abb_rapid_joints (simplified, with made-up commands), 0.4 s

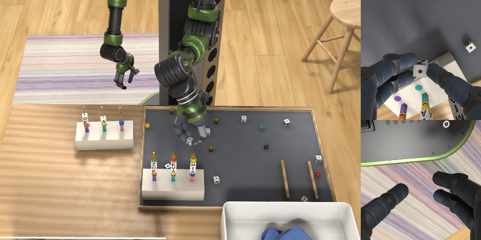R joints -20 -12 37 14 -64 10, 73 -199 505, 0 -1 -100, 100 0 0, 27, tips 0 -23 145, 12 22 147, -12 22 147. L joints 23 8 107 -37 -96 -123, 466 456 952, 0 1 -100, -1 100 1, 10, tips 0 14 145, 12 -12 147, -12 -14 146. Torso joints 684. Base. Camera 1283 1043 2102, -54 -42 -73, -63 78 2
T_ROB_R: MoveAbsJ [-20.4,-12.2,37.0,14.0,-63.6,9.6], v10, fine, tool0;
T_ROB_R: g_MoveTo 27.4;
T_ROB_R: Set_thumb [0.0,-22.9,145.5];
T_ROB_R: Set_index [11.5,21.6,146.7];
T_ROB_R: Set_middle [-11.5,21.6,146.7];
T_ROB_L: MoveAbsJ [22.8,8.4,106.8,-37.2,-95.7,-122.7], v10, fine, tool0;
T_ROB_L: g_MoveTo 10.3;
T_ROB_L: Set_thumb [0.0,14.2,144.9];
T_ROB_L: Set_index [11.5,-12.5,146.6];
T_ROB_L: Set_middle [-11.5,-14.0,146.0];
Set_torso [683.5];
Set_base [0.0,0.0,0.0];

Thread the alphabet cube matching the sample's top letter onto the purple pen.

T_ROB_R: g_MoveTo 27.2;
T_ROB_R: Set_thumb [0.0,-23.1,145.6];
T_ROB_R: Set_index [11.5,21.2,147.1];
T_ROB_R: Set_middle [-11.5,21.2,147.1];
T_ROB_L: MoveAbsJ [9.5,9.8,109.4,-37.5,-100.1,-124.1], v300, fine, tool0;
T_ROB_L: g_MoveTo 0.0;
T_ROB_L: Set_thumb [0.0,6.4,142.0];
T_ROB_L: Set_index [11.5,-5.8,143.5];
T_ROB_L: Set_middle [-11.5,-8.1,144.0];
Set_base [-0.1,-0.2,0.0];
